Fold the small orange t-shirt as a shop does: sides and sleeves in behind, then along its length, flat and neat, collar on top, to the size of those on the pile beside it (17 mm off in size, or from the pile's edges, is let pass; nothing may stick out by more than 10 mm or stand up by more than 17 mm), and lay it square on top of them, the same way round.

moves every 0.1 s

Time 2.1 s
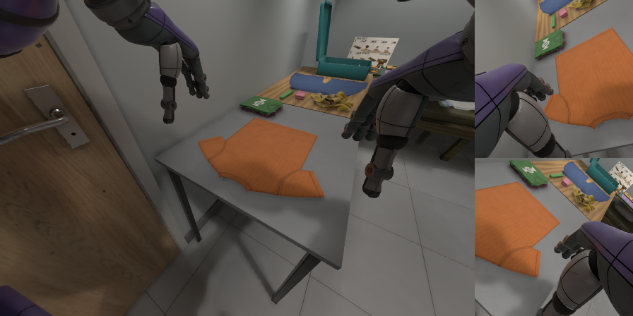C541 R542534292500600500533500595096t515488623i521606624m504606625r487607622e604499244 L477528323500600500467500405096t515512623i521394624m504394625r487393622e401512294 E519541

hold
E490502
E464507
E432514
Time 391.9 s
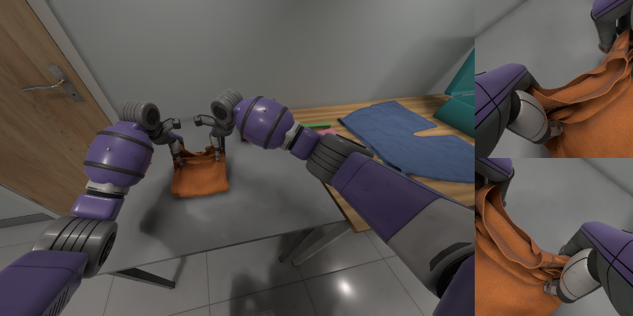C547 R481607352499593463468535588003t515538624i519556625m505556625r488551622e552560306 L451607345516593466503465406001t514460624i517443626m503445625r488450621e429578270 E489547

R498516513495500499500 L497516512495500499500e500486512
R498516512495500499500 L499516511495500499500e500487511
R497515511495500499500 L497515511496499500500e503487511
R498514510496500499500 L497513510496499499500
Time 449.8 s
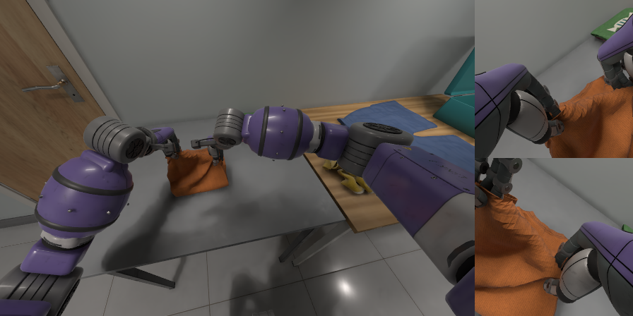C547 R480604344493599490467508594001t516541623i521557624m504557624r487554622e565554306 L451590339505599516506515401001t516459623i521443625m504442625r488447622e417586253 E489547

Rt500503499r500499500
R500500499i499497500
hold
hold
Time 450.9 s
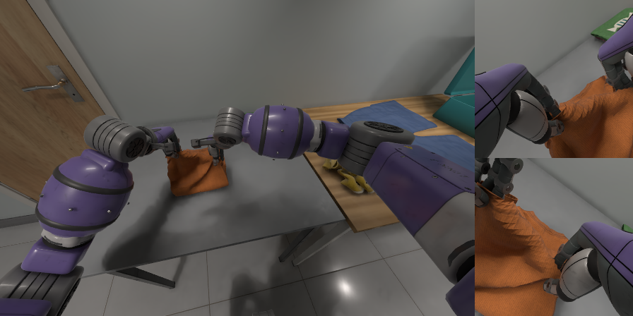C547 R481604344493599489467508594001t516540624i521556625m504556625r487552622e566553307 L451590340505599516506515401001t516459623i521443625m504442625r488447622e417586253 E489547

R499499504i500495499r500499500 L499500504 B496500500
R499500506t500506498m501497499 L499500506 B494500500
R499500507 L499500507 B492501500
R499500508t500507498i499495498r500499500 L499499508 B491501500
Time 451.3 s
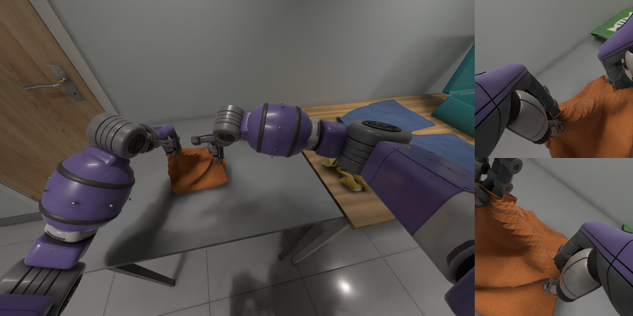C547 R480604347493599489467508594000t516540624i521556626m504555625r487551622e565553307 L450590342505599516506515401001t516459623i521443625m504442625r488447622e417585255 E489547

R498500509m500498499 L499499509 B490501500
R498500511 L499500511 B489501500
R499500512 L499501512 B488501500
R499499513 L498500512 B487501500
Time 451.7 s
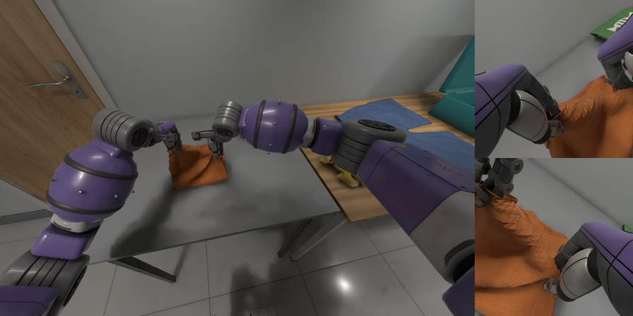C547 R479604352493599489467508594000t515540624i521556625m504555625r487550622e562553308 L450590347506599516506515401001t516459623i521443625m504442625r488447622e418584258 E489547

R498499514 L498499513 B486501500
R498499514 L498500514 B485501500
R498500515 L498500515 B484501500
R498500515 L498500515 B484501500
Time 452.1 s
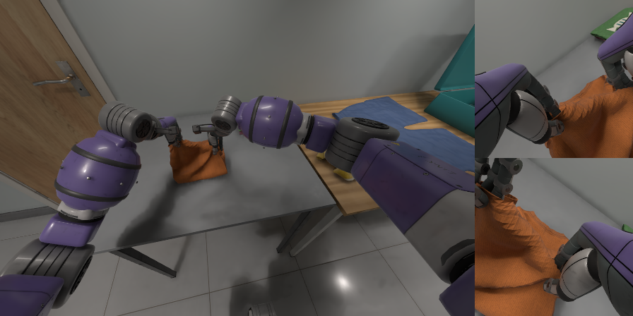C547 R479604358493599489467508594000t515540624i521556625m504555625r487550622e559552309 L449590353506599515506515401001t516459623i521443625m504442625r488447622e420582262 E489547

R498500516 L498500516 B484501500
R498500516 L498500516 B483501500
R498500516e490495502 L498500516 B483501500
R498500516e490495502 L498499516 B483501500
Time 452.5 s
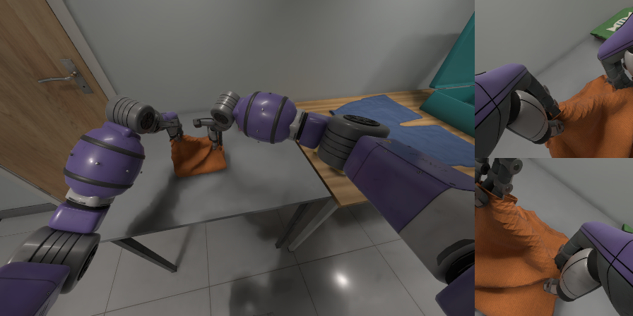C547 R478604364493599489467508594000t515540624i521556625m504555625r487550622e555551309 L448590360506599515506515401001t516459623i521443625m504442625r488447622e422579265 E489547

R498500516 L498500516 B484501500
R498501515 L498501516 B484501500
R497499515 L498499515 B484501500
R498500514 L498499514 B485501500
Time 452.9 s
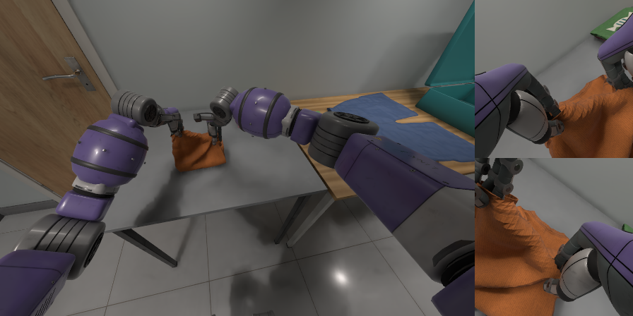C547 R477604371493599489467508594000t515540624i521556625m504555625r487550622e550550309 L447590366506599515506515401001t516459623i521443625m504442625r488447622e424576269 E489547

R498500514 L498500513 B486501500
R498500514 L498500513 B486501500
R498500513 L498500513 B487501500
R498499510 L498499511 B488501500
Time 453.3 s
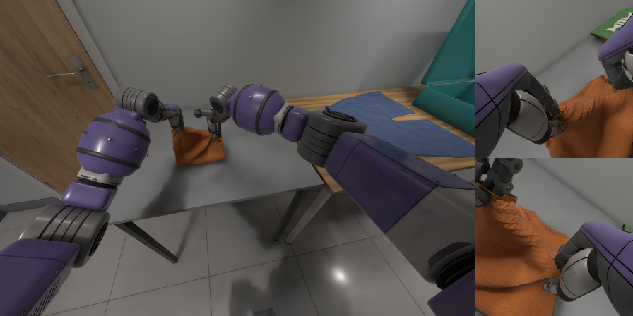C547 R476604377493599489467508594000t515540624i521556625m504555625r487550622e544549310 L447590372506599516506515401001t516459623i521443625m504442625r488447622e426573273 E489547

R499500510 L499500510 B490501500
R499501509 L499500509 B491501500
R499500508 L499501508 B492500500
R499500506 L499500506 B493500500
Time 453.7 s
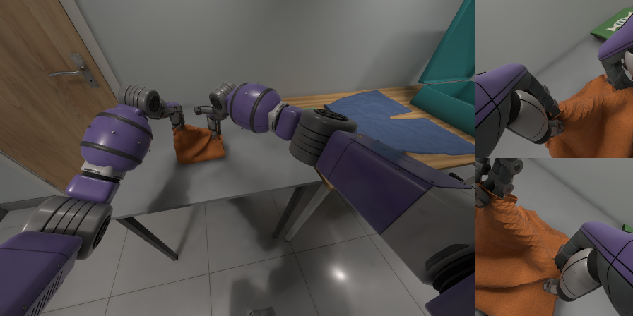C547 R476604381493599489467508594000t515540624i521556625m504555625r487550622e540548310 L446590376506599516506515401001t516459623i521443625m504442625r488447622e428571276 E489547

R500500505 L500499505 B495500500
R499500504 L500500503 B497500500
B498500500
hold
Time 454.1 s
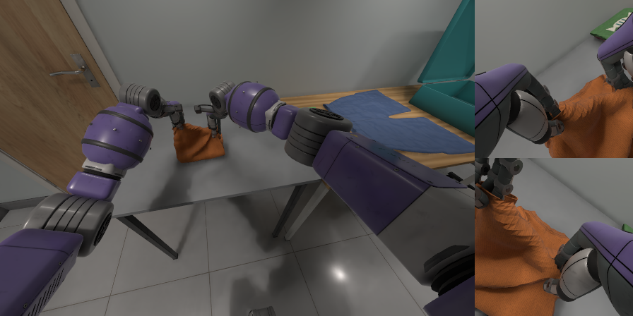C547 R475604382493599489467508594000t515540624i521556625m504555625r487550622e537548309 L446590377506599516506515401001t516459623i521443625m504442625r488447622e428570276 E489547

L500500500
hold
hold
hold
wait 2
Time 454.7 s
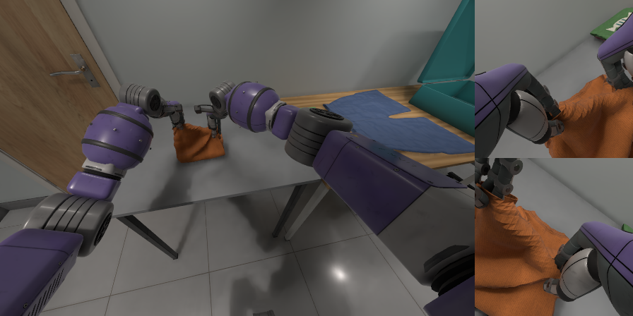C547 R475604382493599489467508594000t515540624i521556625m504555625r487550622e537548309 L446590377506599516506515401001t516459623i521443625m504442625r488447622e428570277 E489547

hold
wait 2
R501498498501500500500 L500498498501500500500
R501496496502500500500 L501496495502500500500
R503494492503500501500 L502494491503500501500
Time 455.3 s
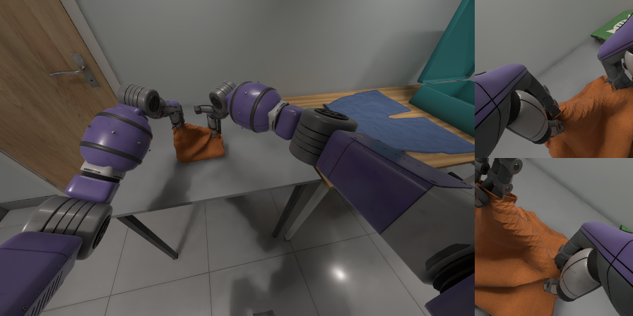C547 R476603381493599491467506594000t515540624i521556625m504555625r487550622e540548309 L446589376505598518506517402001t516459623i521443625m504442625r488447622e428571276 E489547

R503492489505500501500 L503492488504500501500
R505490486506500501500 L503490484505500501500
R505489484506500501500 L503489482506500501500
R505490483507500502500 L504490480506500501500
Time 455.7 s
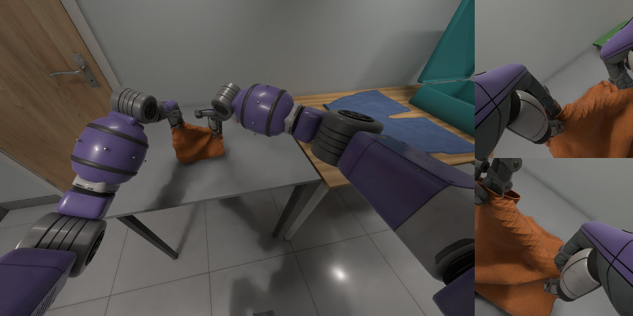C547 R477599376492600499467498594000t515540624i521556625m504555625r487550622e551549310 L447585370504597525505525403001t516458623i521443625m504442625r488447622e425576270 E489547

R505491483507500502500 L504491480506500501500
R505493483507500501500 L505493480506500501500
R504496484507500501500 L504496481505500501500
R504499486506499501500 L504499481505500501500
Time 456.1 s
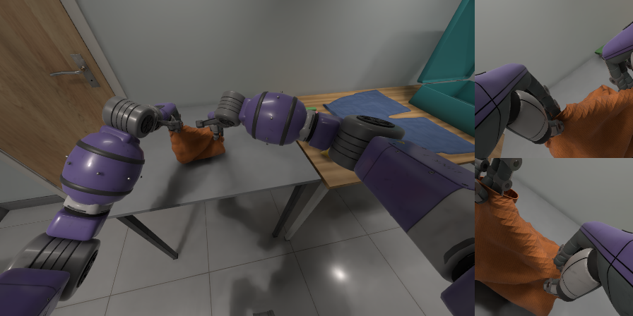C547 R479596369489599512467485593000t515540624i521556625m504555625r487550622e561551308 L449582361502594534505534406001t516458623i521443625m504442625r488447622e422581263 E489547

R504501486506500501500e515503496 L504502481505500501500
R504502486506500501500 L505504480504500501500
R503503485506500501500 L505506479504500501500
R504503486506500502500 L504507478504500501500
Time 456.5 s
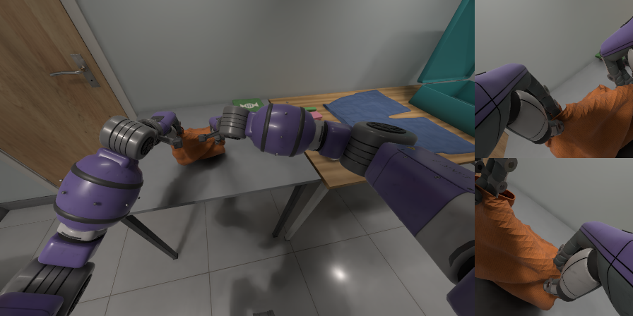C547 R481597363487597521467476591000t515540624i521556625m504555625r487550622e567553306 L451584352501591541505541409001t516458623i521443625m504442625r488447622e420587255 E489547

R503504485506500502500 L504508478504500501500
R504505486506500501500 L504509479504500501500
R503506485506500501500 L505511478504500501500
R503505486506500501500 L505511479505501501500
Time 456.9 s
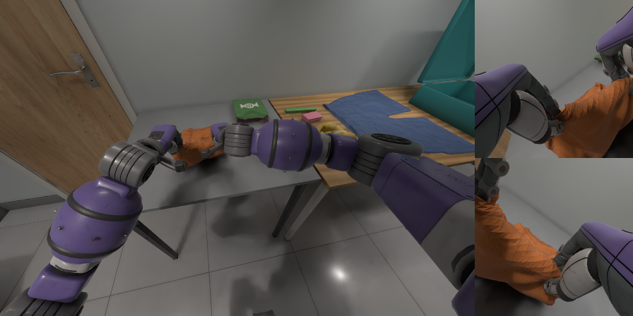C547 R482599357485594530468467589000t515540624i521556625m504555625r487550622e571558303 L453587343499588547504547412001t516458623i521443625m504442625r488447622e419592245 E489547

R503506485506500501500 L505512479505501501500
R503507485506500501500 L504513480504500501500e497508473
R503509485507500501500 L504514480504500501500
R503510485507500501500e507510492 L504516481505500501500
